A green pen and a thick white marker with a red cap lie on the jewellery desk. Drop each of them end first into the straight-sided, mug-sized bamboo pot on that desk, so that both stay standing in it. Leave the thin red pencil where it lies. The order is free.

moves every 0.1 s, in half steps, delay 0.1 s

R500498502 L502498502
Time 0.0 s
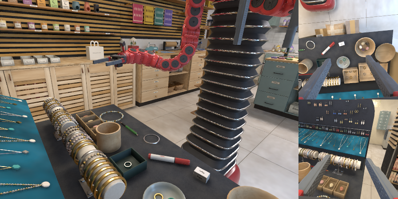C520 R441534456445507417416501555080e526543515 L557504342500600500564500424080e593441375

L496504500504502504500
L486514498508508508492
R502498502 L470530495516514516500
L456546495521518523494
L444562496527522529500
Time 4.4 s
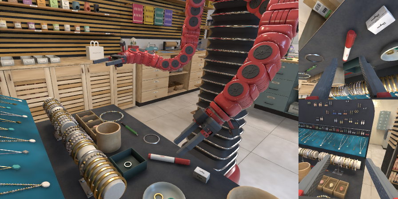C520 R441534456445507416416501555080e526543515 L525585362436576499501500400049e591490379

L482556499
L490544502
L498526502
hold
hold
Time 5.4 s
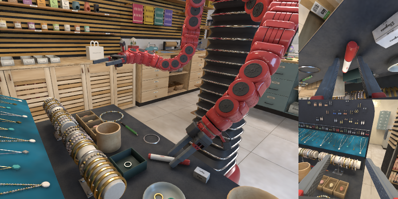C520 R441534456445507416416501555080e526543515 L521595361436577500500500400032e587501378

hold
hold
hold
L498480500496506498500
L494462496492514498500
L488444490484526496500
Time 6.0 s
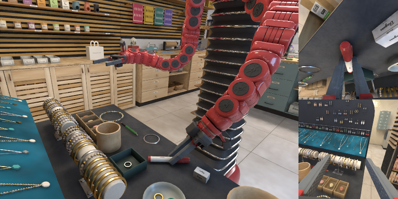C520 R441534456445507416416501555080e526543515 L521595361436577500499499400016e587500377

L484438486480536493500
L479436481476542491500
L475440481474544489500e460442489
L470444483474546489500
L470446485472546489500
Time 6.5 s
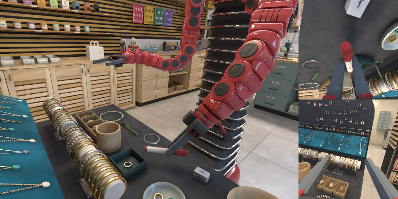C520 R441534456446507416416501555080e526543515 L517584358440580504476486404016e582490375

L468448487472544491500
L464450489472544491500
L460452491470544491500
L458452491470544489500
L456454495470542489500
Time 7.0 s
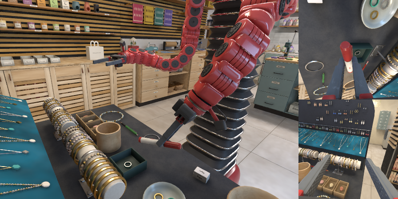C520 R441534456445507416416501555080e526543515 L511575356447585505448472419016e573481375

L452456497468542489500
L450458501468542489500
L450460501468542489500
L448462505468542489500
L448464507466540491500
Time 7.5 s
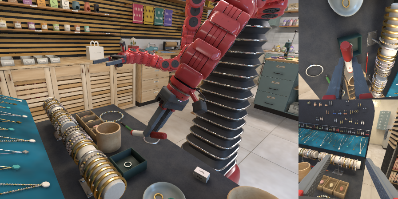C520 R441534456445507416416501555080e526543515 L501567355454589502426463443016e563474378

L446466508466540491500
L444466510464540491500
L442468514464540491500
L442472516464538491500
L441474520464538491500
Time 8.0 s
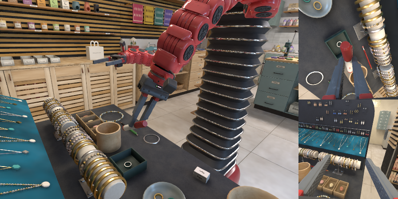C520 R441534456445507416416501555080e526543515 L491562357459591493413459474016e552469384

L441478522464538489500
L441480524462538489500
L443484528462538489500
L445486530462536491500
L447488533462536491500
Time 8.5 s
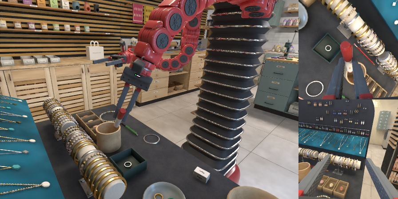C520 R441534456445507416416501555080e526543515 L479558361462591482407463506016e542468393

L449490535462536491500
L453492537462536489500
L455492537460536489500
L459492537460536489500
L463494539462536489500
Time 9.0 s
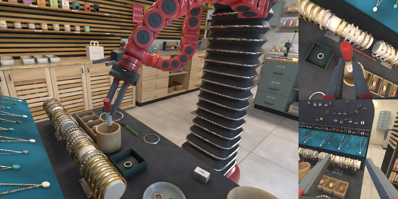C520 R441534456445507416416501555080e526543515 L470557367463587469410474536016e533468405

L469496539462536487500
L477496541464538487500e491524548
L483494540464536487500e501526544
L489494534468534487500e507524534
L491492530474528489500e509524526
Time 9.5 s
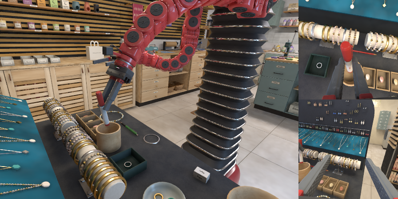C520 R441534456446507416416501555080e526543515 L464557374461582457420494560016e530470415

L493492520482520494500
hold
hold
hold
hold
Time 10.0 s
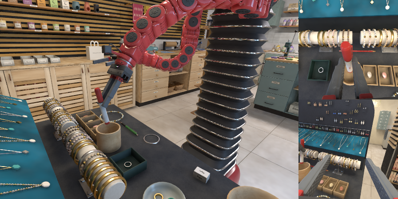C520 R441534456445507416416501555080e526543515 L463556377459579454427503569016e531473419

hold
hold
L504498500
L506498500
hold
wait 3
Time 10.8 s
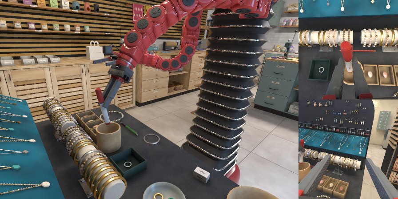C520 R441534456445507416416501555080e526543515 L464556377459579454427503569016e531473419

L502516500502496502500
L502538502502494502500
L504566504504492504500
L506584506
L506582504
L508576504
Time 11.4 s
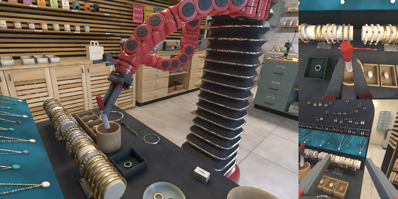C520 R441534456445507416416501555080e526543515 L463564377460579454425501566016e531481418

L506558504
L506540500
hold
hold
L504502500
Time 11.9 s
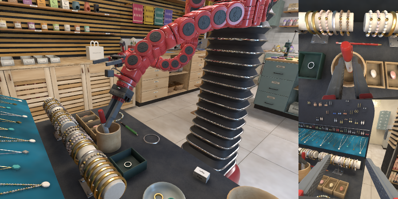C520 R441534456446507416416501555080e526543515 L464576378460579454425500566016e533493419

hold
hold
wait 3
L500496502
hold
hold
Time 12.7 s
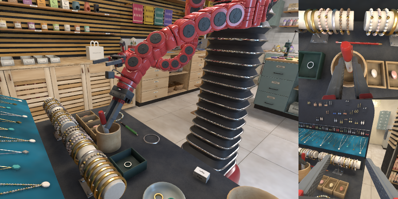C520 R441534456445507416416501555080e526543515 L464576378460579454425500566016e533494419

L502496502
hold
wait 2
R514506486506494500496 L504496500500500500518
R529516469512486500489
R546530445520476499500
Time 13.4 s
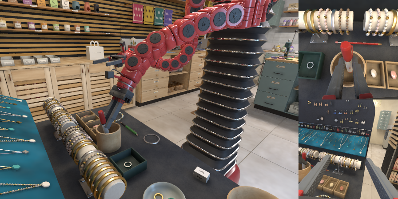C520 R441535455446508416416500554080e526543515 L464576378460579454425500566020e533494419

R558542430528470499482 L504494502
R564550422532464497500 L516478508e514484496
R570556420534462497493 L530458511
R570560422534460497500 L558438500
R568560426534462497493 L587434480500500500515
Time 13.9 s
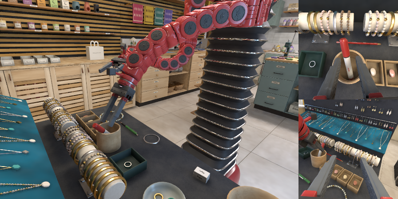C520 R452544442464525410407493535054e524542513 L466572379459579453425500566034e534492419

R564560432534462497500 L603444455
R560558438534464497496e459482477 L616462431500498498531e530406483
R558558442532464497500 L613476411
R558560444532464497500 L590484418
R545546455526470499500 L558488444
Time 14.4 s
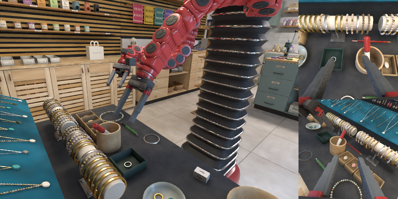C520 R463556429487544411401491510043e517539508 L483564370458578453425500566065e543474416

L527496481502500496500
R514512488
L506496500
R504498500502498500500
hold
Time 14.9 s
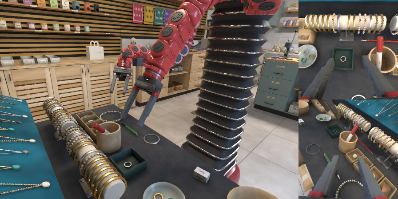C520 R468561424496552415400491498043e513537504 L488563365460579454425501566065e543470414

L502498500500500500504
R506504494504496500500 L510498488500496500500
R512516488508492500500 L521498471500490500508
R523530479516484498500 L536498445500478502500
R529542473522476499500 L548498425500468502504
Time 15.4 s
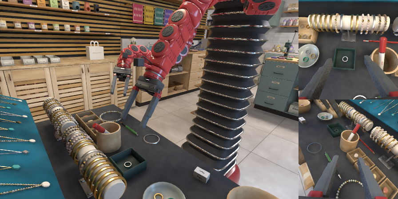C520 R469562423499555416401491495043e513536504 L490563362461579453423501564073e543470413

R535552469528470499500 L556496414500460500500
R537562469532466497500 L561496408500456500503e524520441
R537568471534466497500 L558498416500460500500e528524443
R535570473534466499500 L556498424500466500500e530528445
R535570475530470499500 L540496445498478500500e521520463
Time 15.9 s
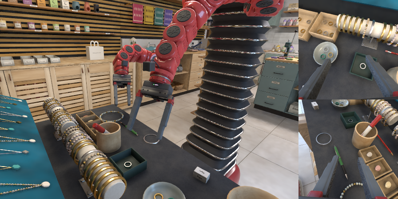C520 R475574417516569429403496475043e505532496 L499563347474579445410500543080e546472404

R529564477524476499500
R520548485516484500500
hold
hold
hold
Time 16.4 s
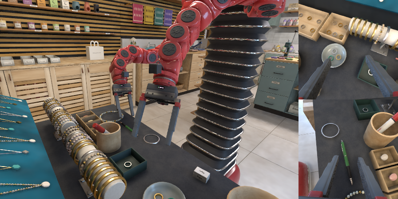C520 R479584413525577441408500461043e500528486 L503563341478579443407501536080e549474399

R502500502
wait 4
R502496502 L500496502
hold
hold
L500498502
hold
hold
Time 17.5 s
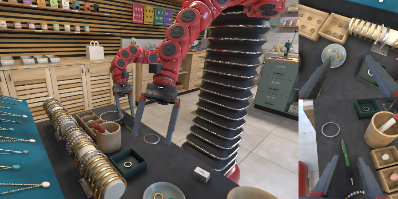C520 R479584413524577441408500461043e500528486 L503563341478579443407501536080e549474399

hold
R502516498
R502534494498500498500
R504552490
R502556490498502500500
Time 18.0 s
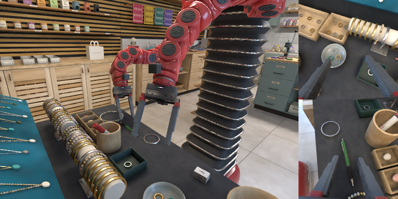C520 R480587412525577441408500461043e500528485 L503563341478579442407501536080e549474399

R500550492
R500536496
R500522498
hold
hold
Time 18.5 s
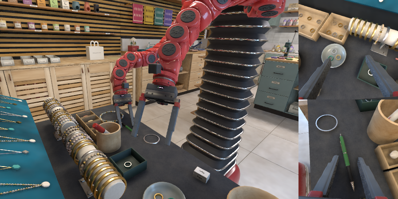C520 R479595411525576440408500462043e499529484 L503563341478579442407501536080e549474399

R502500502500500500460
R502498502500500500460
R502498502500500500460
hold
R502498500500500500472
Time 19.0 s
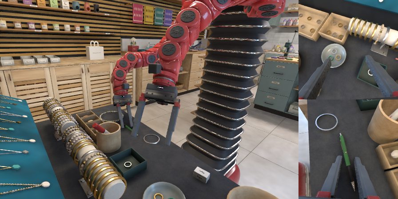C520 R479596411525577440407500462021e499529484 L503563341478579442407501536080e549474399

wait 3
R502498502
hold
hold
R498480496500494506500
R494462490500488514500
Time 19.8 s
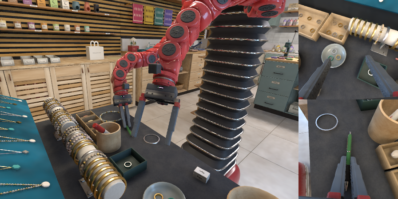C520 R480596411525577441408500462009e499529484 L503563341478579442407501536080e549474399

R489444480499478524500
R487438472501470532500
R483436466501466538500
R483440466503464540500
R483442466503464542500
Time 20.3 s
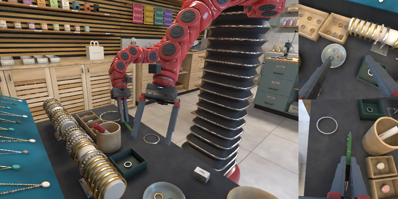C520 R477586407520581444416485448009e500525480 L503563341478579442407501536080e549474399

R485444464503464542500
R485446464503464542500
R485446464503464542500
R485446462503464542500
R485446462505464542500
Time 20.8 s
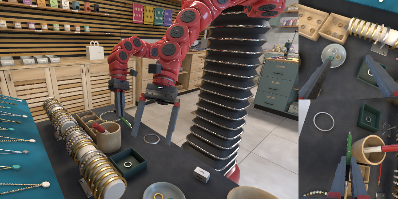C520 R474576400510586450437466430009e501519472 L503563341478579443407501536080e549474399

R485448464505464542500
R487450466505466542500
R487454466507466542500
R489456468507466542500
R489458468509466542500
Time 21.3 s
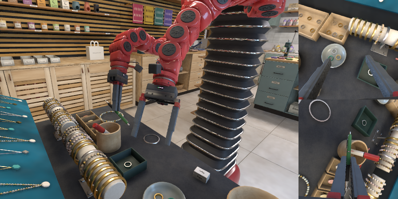C520 R471567393497588453466455417009e504513464 L503563341478579443407501536080e549474399

R487460470509466542500
R485462472509466544500
R483464474509468544500
R481468477511468544500
R481472479513468544500
